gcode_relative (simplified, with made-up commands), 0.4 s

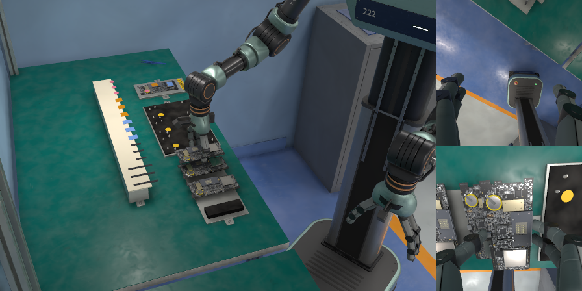R 414 -405 49, 0 0 -100, -49 -87 0, 63, tips 0 -41 145, 12 39 146, -12 39 147. L 514 216 202, 0 0 -100, 0 -100 0, 126, tips 0 75 145, 12 -74 147, -12 -74 147. Base. Camera 1325 376 1004, -62 -48 -61, -64 77 4

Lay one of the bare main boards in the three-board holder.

T1 G91 G1 X-43.1 Y-72.9 Z-1.6 A0.1 B0.0 C-0.5 S48.5
T2 G91 G1 X0.0 Y-0.5 Z0.1
